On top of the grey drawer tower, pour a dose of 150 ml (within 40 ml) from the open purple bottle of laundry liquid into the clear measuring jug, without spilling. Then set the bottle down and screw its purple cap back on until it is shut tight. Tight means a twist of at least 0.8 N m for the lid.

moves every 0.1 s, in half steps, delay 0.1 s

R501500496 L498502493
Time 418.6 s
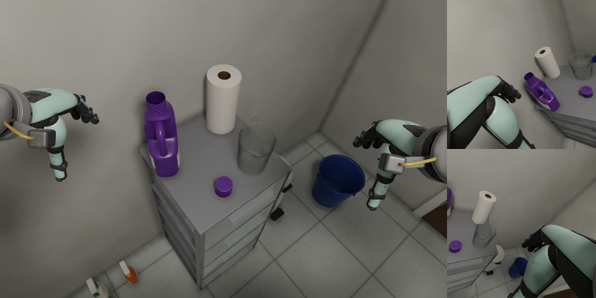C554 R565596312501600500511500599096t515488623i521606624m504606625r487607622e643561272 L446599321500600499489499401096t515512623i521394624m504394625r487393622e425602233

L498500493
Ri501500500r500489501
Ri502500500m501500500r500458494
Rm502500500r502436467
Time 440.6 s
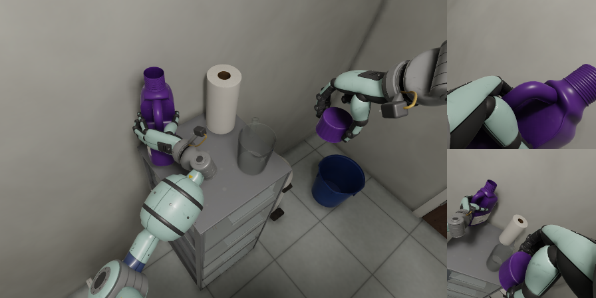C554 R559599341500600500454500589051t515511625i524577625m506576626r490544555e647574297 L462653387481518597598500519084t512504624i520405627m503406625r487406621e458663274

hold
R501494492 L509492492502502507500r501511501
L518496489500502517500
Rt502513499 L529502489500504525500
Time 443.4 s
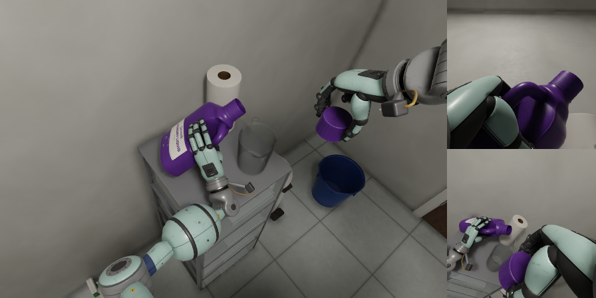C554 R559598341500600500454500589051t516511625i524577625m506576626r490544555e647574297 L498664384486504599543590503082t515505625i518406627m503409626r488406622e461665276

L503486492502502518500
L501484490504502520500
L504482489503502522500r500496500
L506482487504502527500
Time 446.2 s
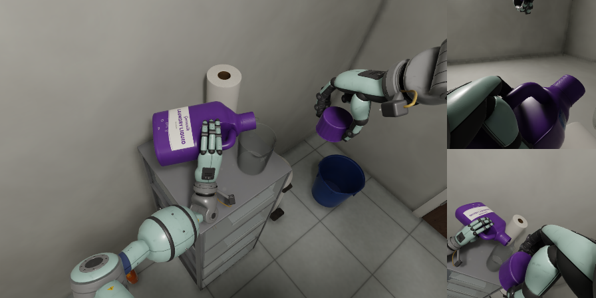C554 R559598341500600500454500589051t515511624i524577625m506576626r490544555e647574297 L501658378493489599488599510082t513505624i520406628m504409626r487409622e450655275

L502492494500502506500
L504492495499506510500t495451496r500502500
L506492496496506511500r500504500
L506492496496506511500
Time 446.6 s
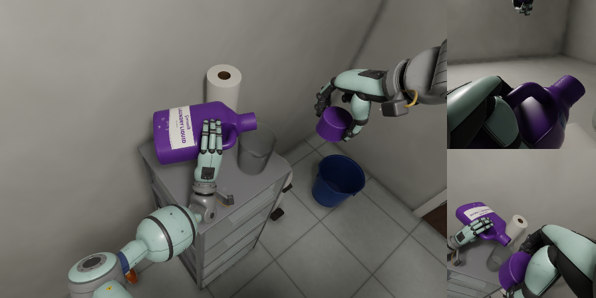C554 R559598341500600500454500589051t516511625i524577625m506576626r490544555e647574297 L502658379497491600485599509082t513505624i521406628m504409626r487409622e449654275

L504490495499506510500r500497500
hold
hold
Lt504447495i499522501m500512498r500507500
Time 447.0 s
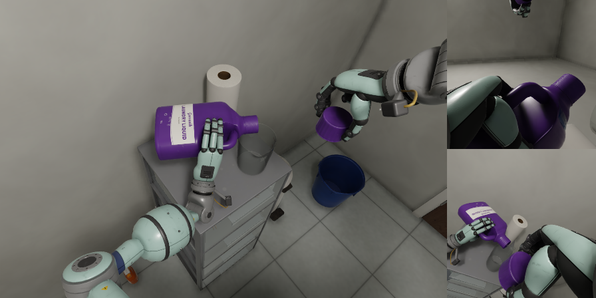C554 R559598341500600500454500589051t516511625i524577625m506576626r490544555e647574297 L502658379500492600483598508082t513505624i521406628m504409626r487406622e448653275

hold
hold
Lt499447494m501512498r500497500
hold
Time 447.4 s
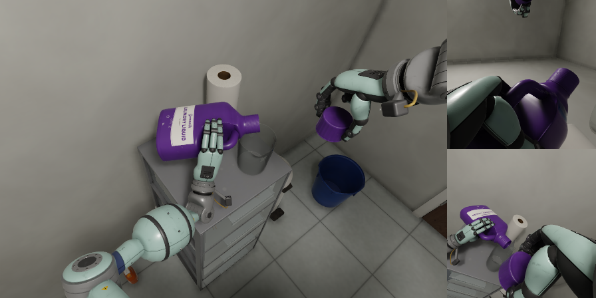C554 R559598341500600500454500589051t516511625i524577625m506576626r490544555e647574297 L502658379499492600483598508081t525504625i518406627m503410626r487412622e448653274

L502492494502500507500
L502494494501500511500t493448493r500502500
Lm501512498r501506500
hold
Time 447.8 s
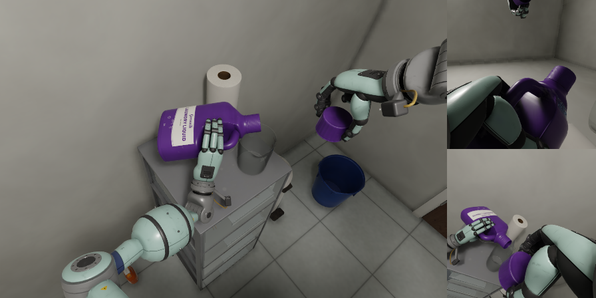C554 R559598341500600500454500589051t516511625i524577625m506576626r490544555e647574297 L502658379500492600481598507079t530502624i517405627m503410625r487411622e447652274

Lt490449493i503524500r500498500
L501492496
hold
Lt488449492i503525500m502513498r500505500
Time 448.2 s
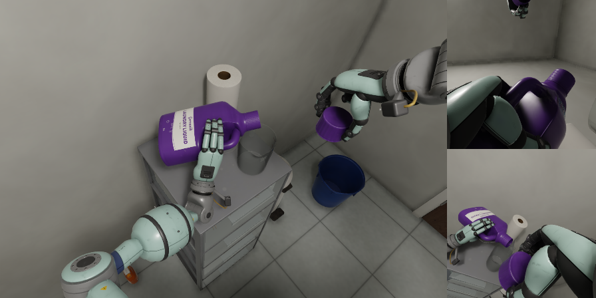C554 R559598341500600500454500589051t516511625i524577625m506576626r490544555e647574297 L502658379499492600481598507077t533500624i517406626m502410625r487410622e447652274

hold
L502492494501500509500m502514498r500507500
L502492494501498511500t487449492i503525500r500497500
L502492494501500509500
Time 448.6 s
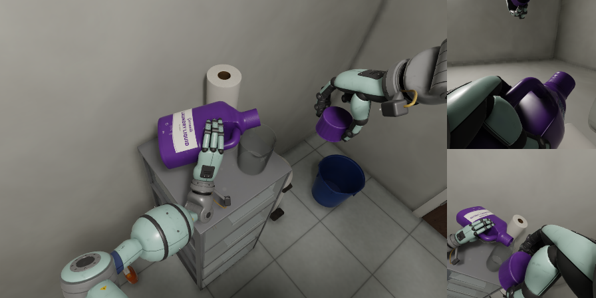C554 R559598341500600500454500589051t516511625i524577625m506576626r490544555e647574297 L503658379499493600479598507076t535500624i517406626m503411625r487414622e447652274

hold
Lt486449492i503525500r500506500
Li503526499m502515498
hold
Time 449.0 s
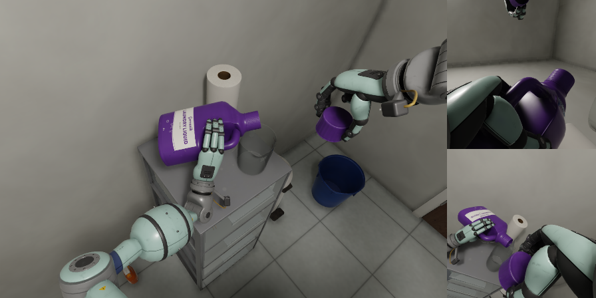C554 R559598341500600500454500589051t516511625i524577625m506576626r490544555e647574297 L503658379500493600479597507075t537499623i516407626m503412625r487415622e447652274

Lr500497500
hold
L501490496501500509500
L501490496501500511500t484449491r500505499
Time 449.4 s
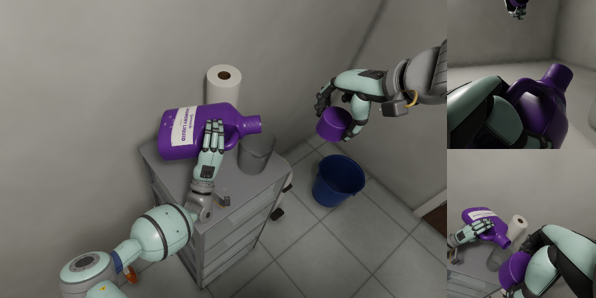C554 R559598341500600500454500589051t516511625i524577625m506576626r490544555e647574297 L503658379500493600478597507074t538499623i516408626m502413625r487413622e447651274

L500490494
hold
Li504526499m502515499r500498500
hold
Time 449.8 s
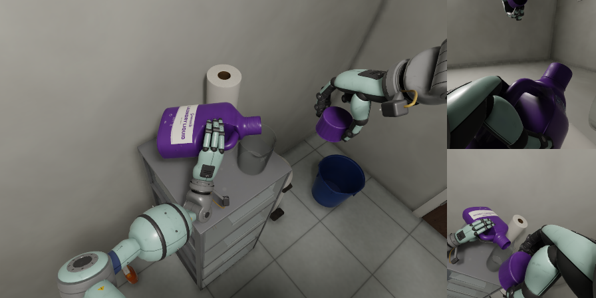C554 R559598341500600500454500589051t516511625i524577625m506576626r490544555e647574297 L503657379500493600476597507073t538498623i516408626m502412625r487416621e446651274

hold
Lt484449490i504526498m502516498r500505500
Lr501507500
hold
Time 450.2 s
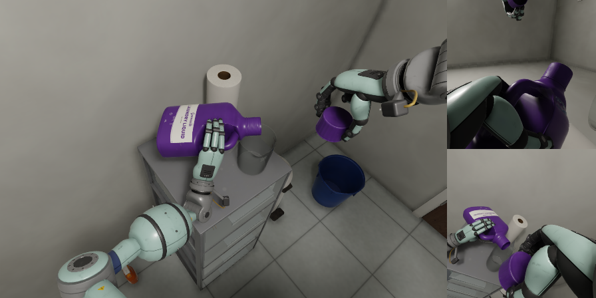C554 R559598341500600500454500589051t516511625i524577625m506576626r490544555e647574297 L503657379500493600476597507072t538498623i516409626m503413625r487417621e446651274

L502490494501500509500r500498500
L502486494501500511500t484448490i504527498m502516497r500501500
hold
L500490494r500505500
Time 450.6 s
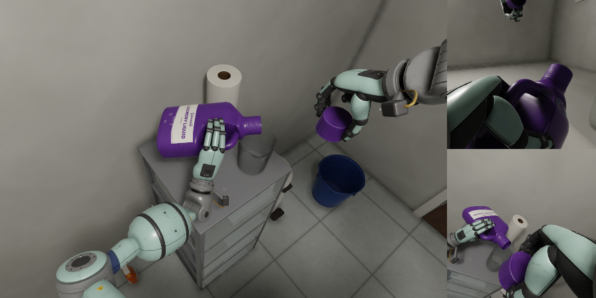C554 R559598341500600500454500589051t516511625i524577625m506576626r490544555e647574297 L503657379500494600474596506071t540498622i516410625m502414625r488417621e445650274

L500492494502500507500r500503500
L501494496
Lm502516497r500498500
hold
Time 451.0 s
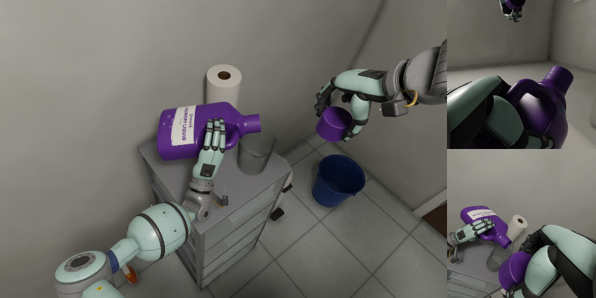C554 R559598341500600500454500589051t516511625i524577625m506576626r490544555e647574297 L503657379500493600473596506071t540498622i516410625m503414625r487418622e445650274

Lt483448490r500501500
Lr500506499
L502488494502500507500
L502486494501500511500r501500500
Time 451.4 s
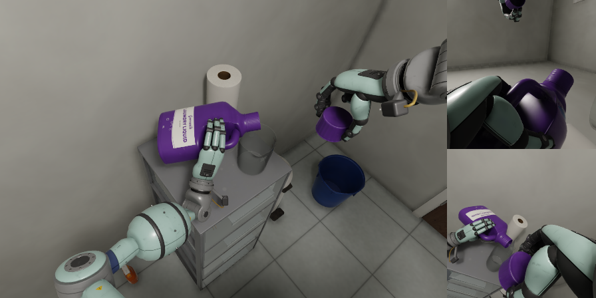C554 R559598341500600500454500589051t516511625i524577625m506576626r490544555e647574297 L503657379500493600473596506070t541498622i516410625m502415625r487419621e445650274

Rt500513499m501493498
hold
Lt481447490i504527498r500502500
Lr500504500
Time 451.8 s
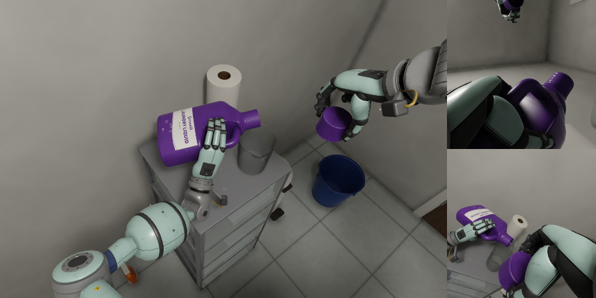C554 R559598341500600500454500589051t516511625i524577625m507576626r490544555e647574297 L503656379500494600471595506070t541497622i516410625m502415625r488418621e445649274

hold
Lm502516497r500501500
L500492494r500499500
L500488494502500507500
